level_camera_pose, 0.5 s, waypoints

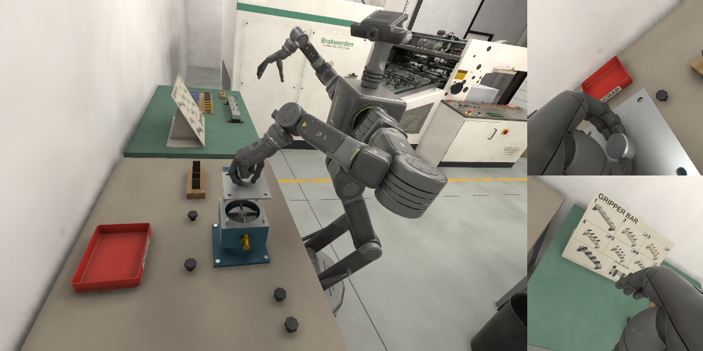R 72 274 1327, 0 100 0, -100 0 2, 96, tips 15 -12 123, 21 106 124, 4 106 125, -13 107 122, -28 104 102. L 3 414 612, 0 100 0, 98 0 20, 27, tips 15 -25 124, 24 -67 125, 5 -67 125, -10 -42 56, -22 -41 51. Base. Camera 641, 7 54 84, 99 -13 0
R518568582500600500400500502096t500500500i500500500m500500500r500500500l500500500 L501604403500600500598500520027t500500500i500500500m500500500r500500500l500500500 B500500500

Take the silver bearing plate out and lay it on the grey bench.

R518569582500600500400500502096 L500618441500600500598500520012t502482495i498510497m500508497r500500501l501501501 B499499500
